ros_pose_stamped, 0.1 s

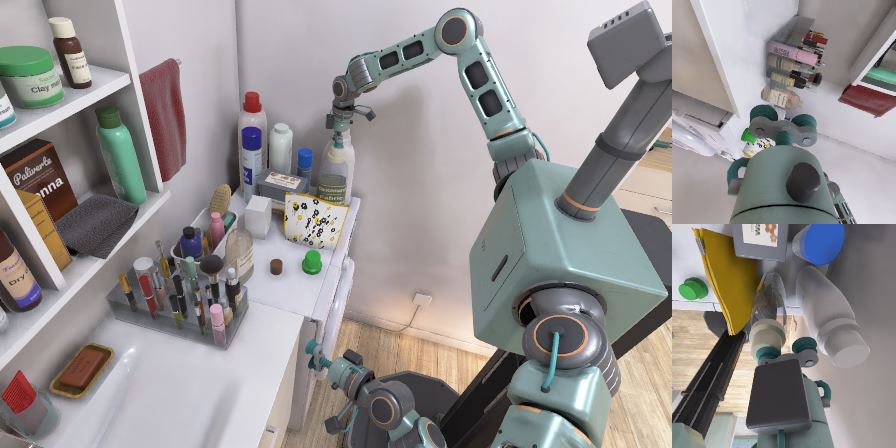R 549 -459 1130, 2 2 -100, 32 -95 -1, 0. L 436 200 1018, 87 -42 -26, 24 -10 97, 40. Camera 385 598 1736, 9 -75 -66, -97 -23 13
right_pose: {position: {x: 0.5493, y: -0.4592, z: 1.1295}, orientation: {x: -0.987, y: -0.160, z: -0.013, w: 0.008}}
right_gripper: {position: 0.0000}
left_pose: {position: {x: 0.4359, y: 0.2005, z: 1.0176}, orientation: {x: 0.669, y: 0.425, z: 0.323, w: 0.517}}
left_gripper: {position: 0.0400}

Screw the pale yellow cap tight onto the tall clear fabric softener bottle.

right_pose: {position: {x: 0.5401, y: -0.4602, z: 1.1146}, orientation: {x: -1.000, y: 0.009, z: -0.009, w: 0.002}}
left_pose: {position: {x: 0.4383, y: 0.1992, z: 1.0170}, orientation: {x: 0.670, y: 0.426, z: 0.323, w: 0.515}}
